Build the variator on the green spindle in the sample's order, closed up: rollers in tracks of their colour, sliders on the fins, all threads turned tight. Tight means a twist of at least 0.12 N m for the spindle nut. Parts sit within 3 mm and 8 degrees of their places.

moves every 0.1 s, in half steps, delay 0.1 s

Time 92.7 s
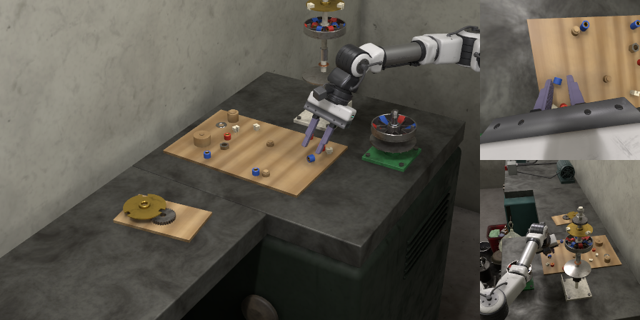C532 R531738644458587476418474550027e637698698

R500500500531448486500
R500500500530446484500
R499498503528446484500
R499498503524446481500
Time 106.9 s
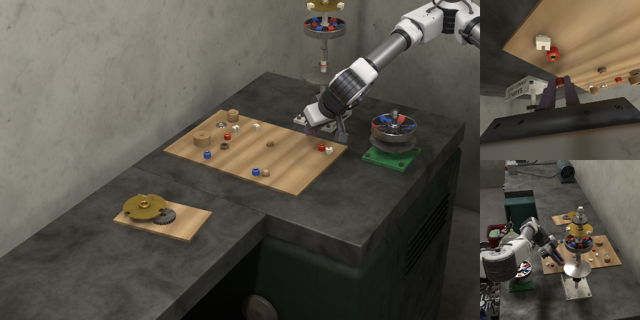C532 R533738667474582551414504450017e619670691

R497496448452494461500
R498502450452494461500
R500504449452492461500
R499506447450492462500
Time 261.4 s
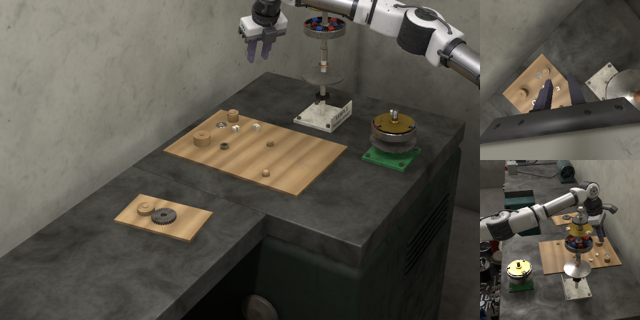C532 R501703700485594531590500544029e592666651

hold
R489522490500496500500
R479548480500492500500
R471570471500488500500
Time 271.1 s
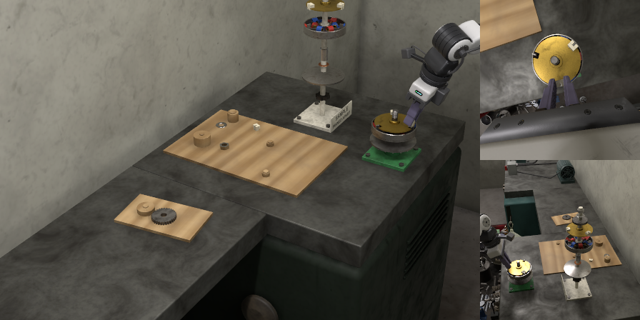C532 R589721645473594520561500580015e689670666

R500510500
R500508500
hold
R500502500
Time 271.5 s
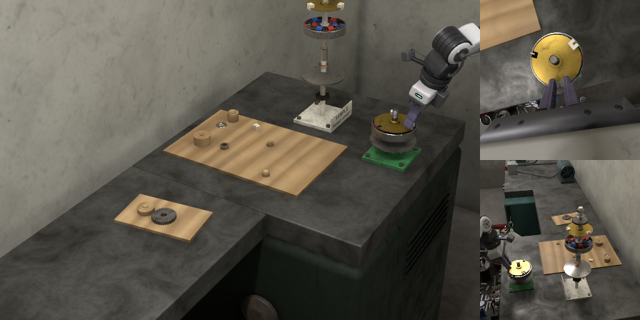C532 R589723645473594520561500580015e689671666

hold
hold
hold
hold
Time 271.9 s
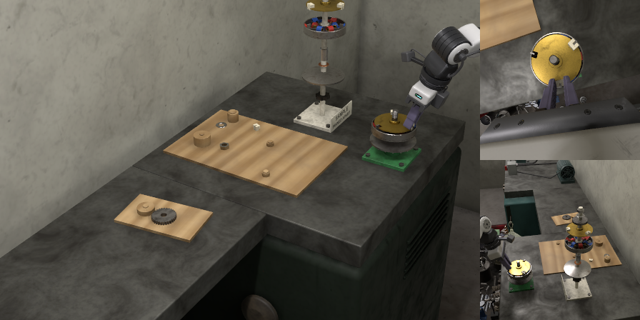C532 R589723645473594520560500580015e689671666

hold
R502500499502498499500
R503500501502494499500
R502500503502494499500
R502500503502494499500
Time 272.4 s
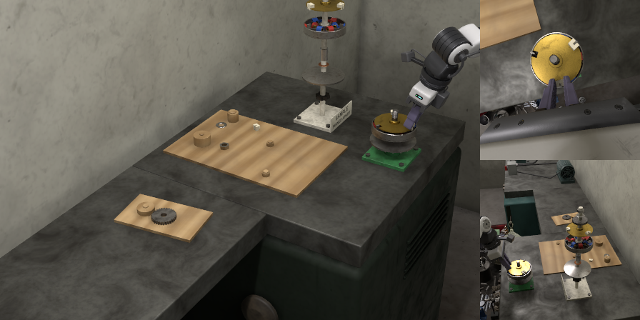C532 R590723645473594521559499581015e689671666

hold
R501500502502498499500
hold
R500500500
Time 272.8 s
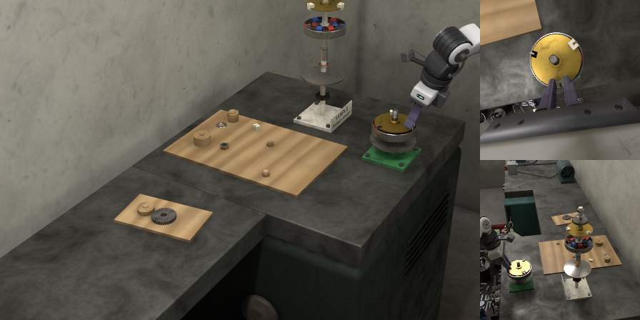C532 R590723645473594521556498583015e690671666

hold
hold
R500500500500500500510
R500500500500500500508
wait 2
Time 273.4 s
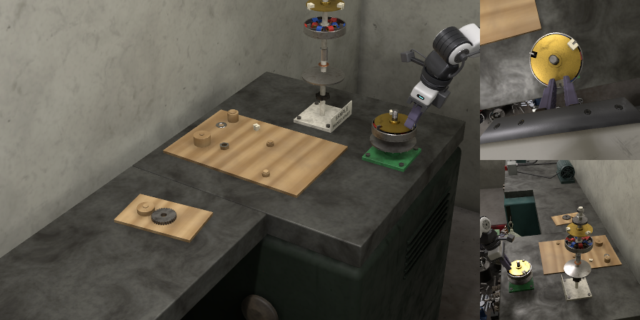C532 R590723645473594521556498583015e690671666

hold
hold
R500488500
R500466500500498500500
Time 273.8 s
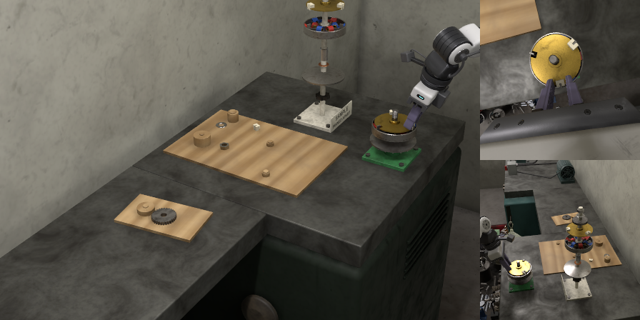C532 R590723645473594521556498583023e690671666

R489450509500494496506
R471446526501486490500
R454460544503476485500
R440484556502468480500
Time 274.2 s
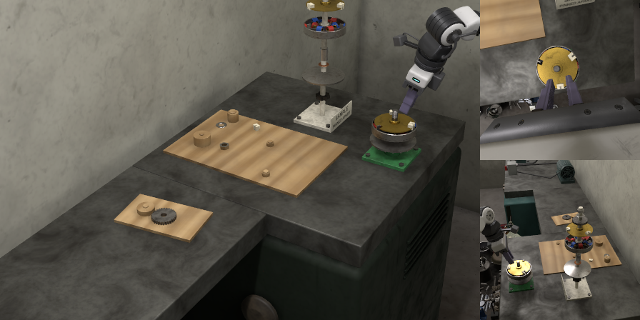C532 R586713649476595520549494587028e687666666

R434512562503464477500
R435534559503466477500
R440548556500468481500
R448558549500472484500
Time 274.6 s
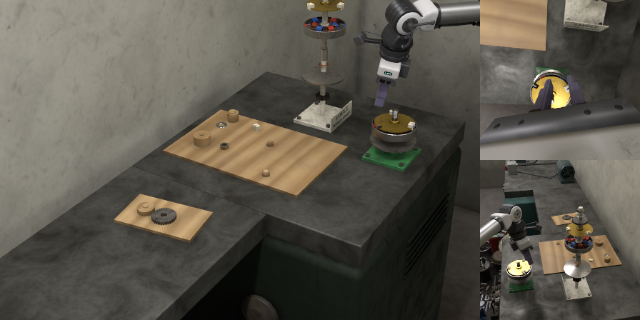C532 R572716662488598516524487596029e670666668

R459558541502478487500
R469548530502484492500
R481532518500490496500
hold
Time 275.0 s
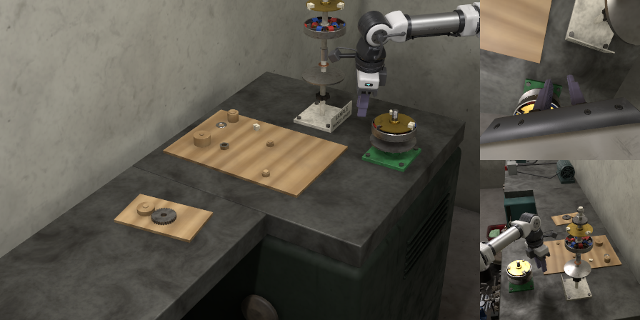C532 R564727670494599515508486599029e658671669

R498504501500498500500
hold
hold
B505500502
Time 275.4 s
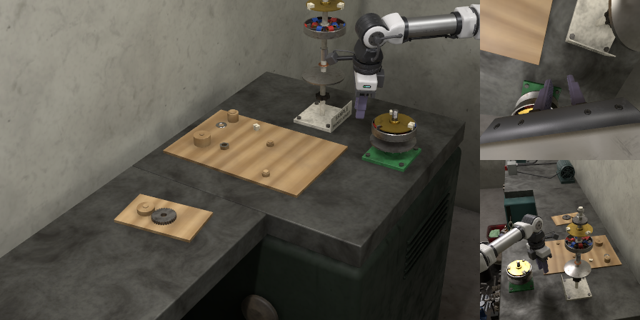C532 R563728671494599514506486599029e657672669

B517500509
B532499518
B544499525
B549499527
